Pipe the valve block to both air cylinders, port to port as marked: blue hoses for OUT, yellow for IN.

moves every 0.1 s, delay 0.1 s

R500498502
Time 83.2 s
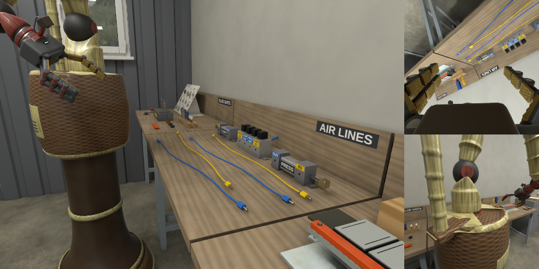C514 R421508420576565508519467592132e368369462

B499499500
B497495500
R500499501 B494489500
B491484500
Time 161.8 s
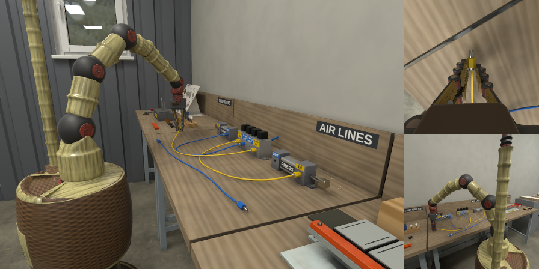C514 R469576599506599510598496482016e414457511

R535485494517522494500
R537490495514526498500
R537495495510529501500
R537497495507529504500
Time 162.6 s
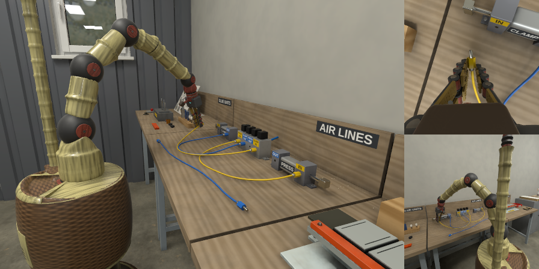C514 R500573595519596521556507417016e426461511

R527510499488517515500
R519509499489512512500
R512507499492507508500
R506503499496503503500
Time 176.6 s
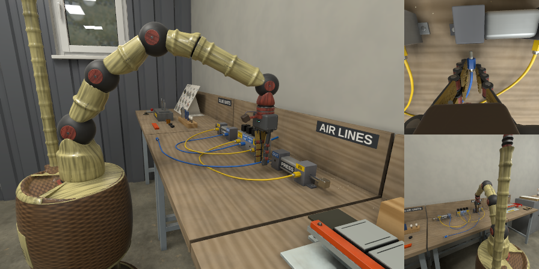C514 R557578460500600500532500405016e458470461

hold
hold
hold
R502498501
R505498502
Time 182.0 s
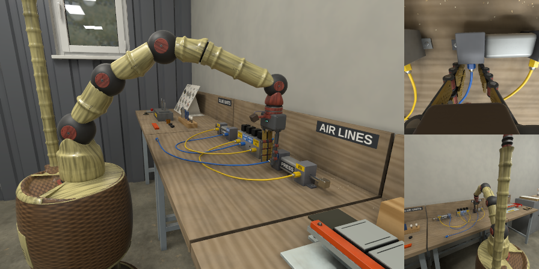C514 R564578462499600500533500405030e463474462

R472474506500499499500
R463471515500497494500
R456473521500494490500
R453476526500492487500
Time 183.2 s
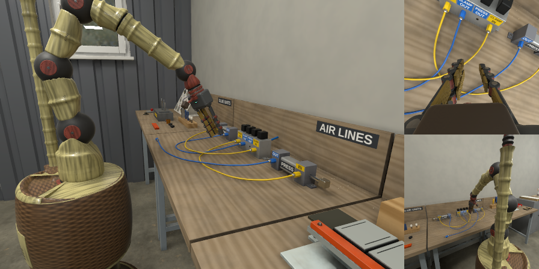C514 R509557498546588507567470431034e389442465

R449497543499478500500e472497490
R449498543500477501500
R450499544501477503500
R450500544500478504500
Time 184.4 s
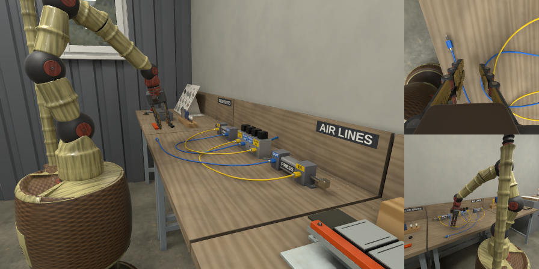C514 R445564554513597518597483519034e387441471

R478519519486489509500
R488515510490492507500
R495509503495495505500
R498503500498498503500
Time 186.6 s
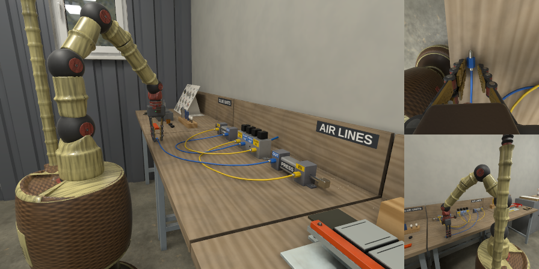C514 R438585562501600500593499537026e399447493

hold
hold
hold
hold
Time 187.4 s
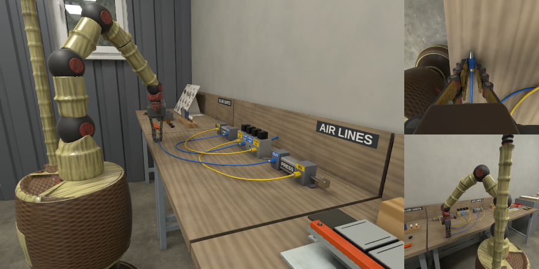C514 R438584562500600500593500537016e398447492

R512468491504503498500
R525463483510508495500
R536465475516512492500
R544471470519516491500
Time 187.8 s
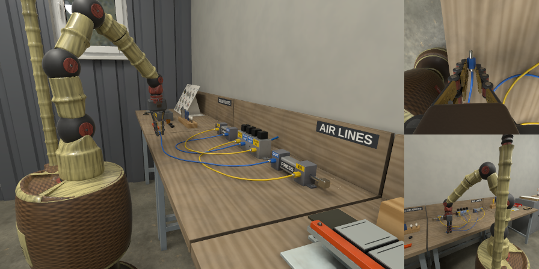C514 R446572557506599511595491528016e391442476

R548478468519519491500
R551485468516522492500
R552490467513525494500
R553494466509526496500
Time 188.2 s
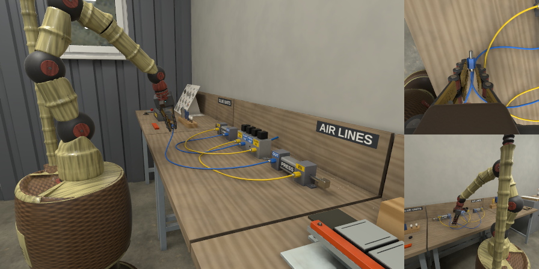C514 R466563544524592532597476495016e384441465

R553496466507527497500
R553499466505528499500
R553501466503528500500
R554503467502528502500
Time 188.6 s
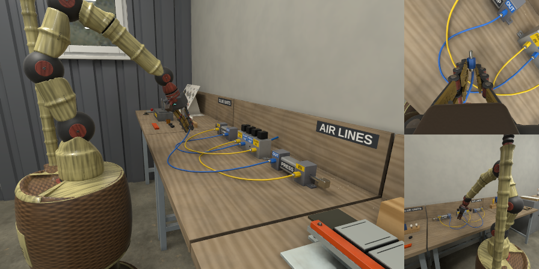C514 R489563529538588529587477456016e389442467

R554505468502528504500
R553508469502528507500
R553510471501527511500
R553513473499524516500
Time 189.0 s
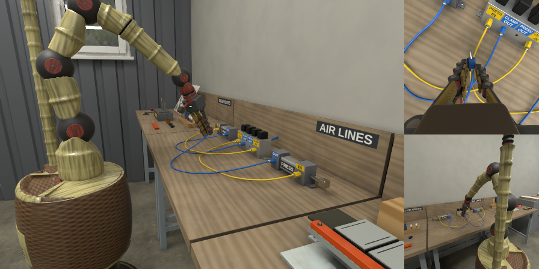C514 R511566516539591516563486424016e407444473

R552516476498521520500
R547518481496517521500
R541519486495514519500
R530517493496511515500
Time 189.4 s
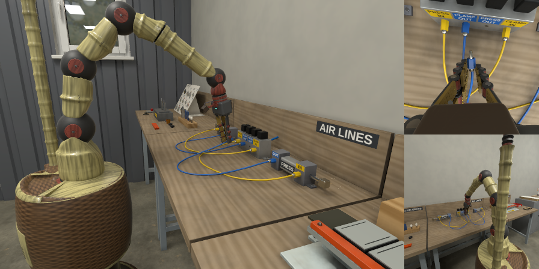C514 R533573506513599504541499409016e438456478

R520513498497507510500
R510507501498503504500
R504502501499501501500
R500499501
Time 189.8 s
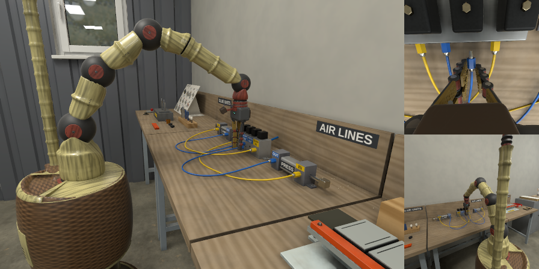C514 R541579505499600500533500405016e449464480

hold
hold
hold
hold
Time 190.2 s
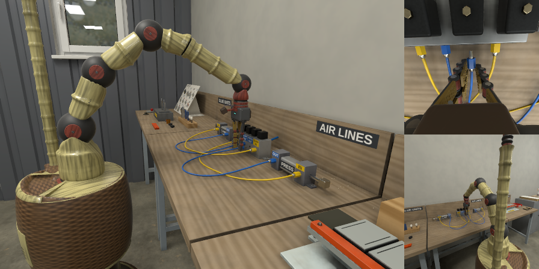C514 R542579505499600500532500405016e450464481

R498498501
R497498501
hold
hold
hold
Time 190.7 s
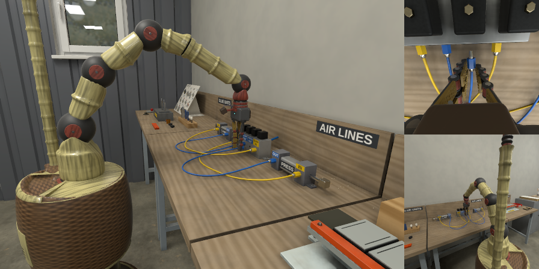C514 R541579506499600500532500405016e449464481

R502498501
R506497502
R507497502500501500500
R506498502
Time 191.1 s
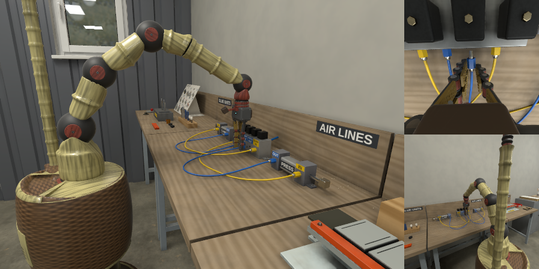C514 R543578506499600500532500405016e451465481

R506498502
R505498502
R505498502
R505498503500500499500
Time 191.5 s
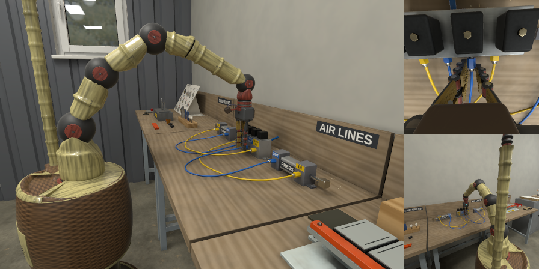C514 R546578507499600500532500405016e453467482

R507497503
R508497503501500498500
R512496504501500497500
R512496504501500497500
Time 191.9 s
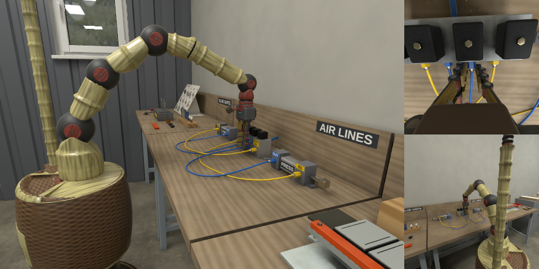C514 R548578508499600500532500405016e455469482

R513495505501500496500
R515495505
R515495505
R514495505
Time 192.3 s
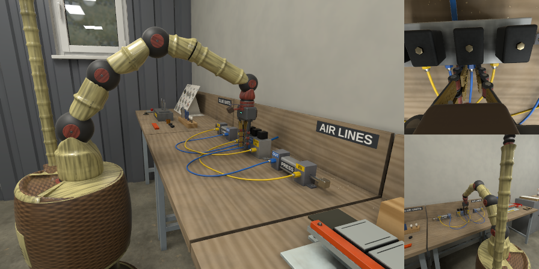C514 R549578508499600500532500405016e457470483

R506496502501500497500
R502497501501500498500
R498499499501500499500
R495500498500500500500
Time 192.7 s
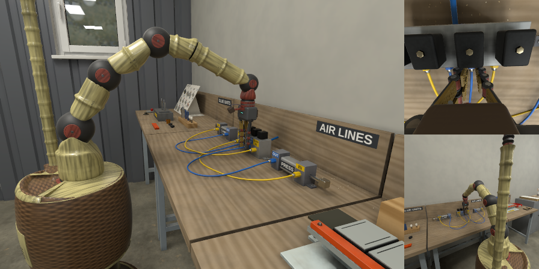C514 R549578508499600500532500405016e456469483

hold
hold
R497497499500500500500
hold
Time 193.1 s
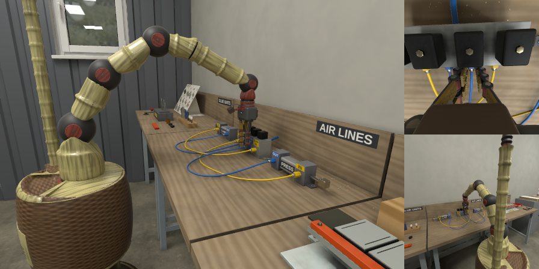C514 R549578508499600500532500405016e455469482

hold
hold
R497497499500500500514
hold
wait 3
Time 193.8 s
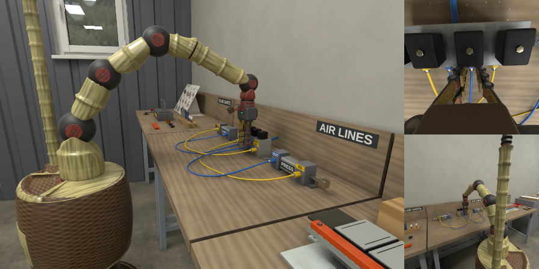C514 R549578508499600500532500405023e455468482

hold
hold
hold
hold
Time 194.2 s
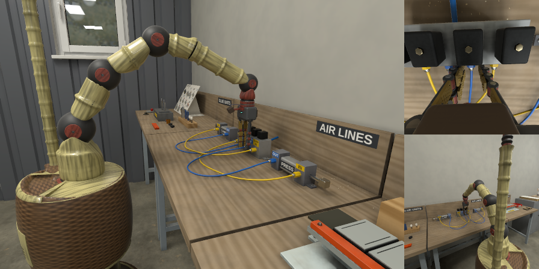C514 R549578508499600500532500405030e455469482

R496497499
R494494498500500501500
R492484498
R490474497500500499540
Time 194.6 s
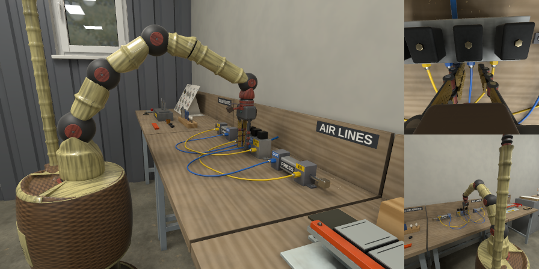C514 R547576507498600500532501405030e454467482

R485464496501501495500
R480458494502501491500
R476457493504501488500
R473460492505501487500
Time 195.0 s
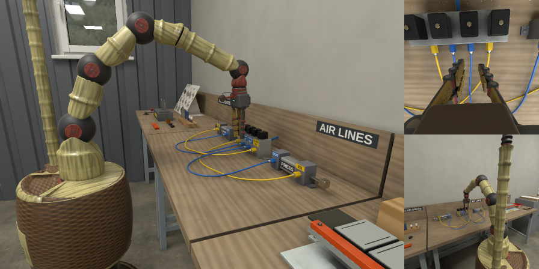C514 R540560505511599503531500405036e437454477

R471463491505501486500
R469466491504501485500
R468471491504501486500
R469477492504501487500
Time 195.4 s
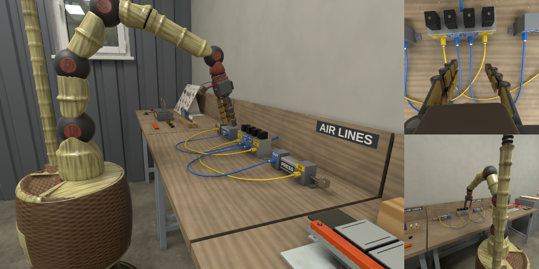C514 R527546501533594509529500404070e409443470

R476483493504501488500
R482489495503501490500
R489494497502501494500
R495497498
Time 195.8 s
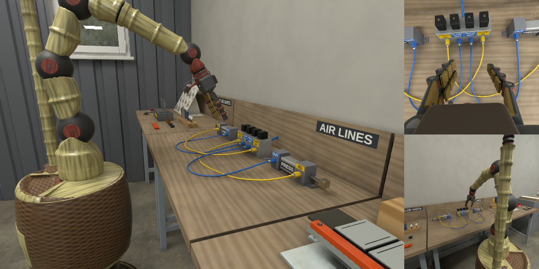C514 R518541499547587513528500404070e393440466

R499499499501500500500
hold
R499498499500500500500
hold
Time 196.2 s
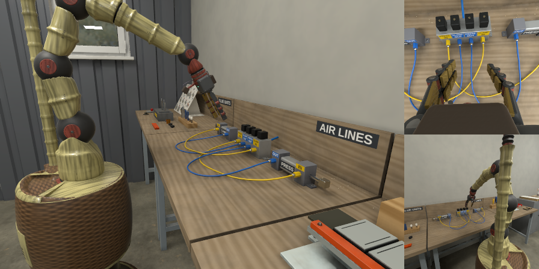C514 R519541499547587514527500404070e392440465

hold
hold
hold
hold
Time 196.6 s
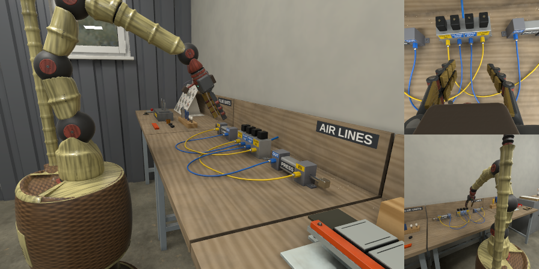C514 R518541499547587513527500404070e392440466

hold
hold
hold
hold
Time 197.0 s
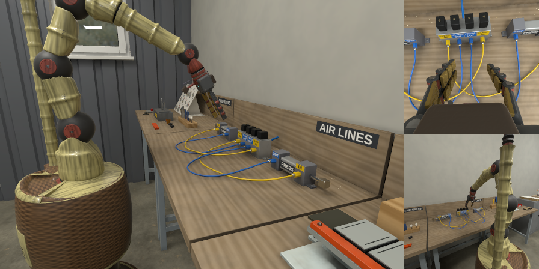C514 R518541499547587513527500404070e392440466

done
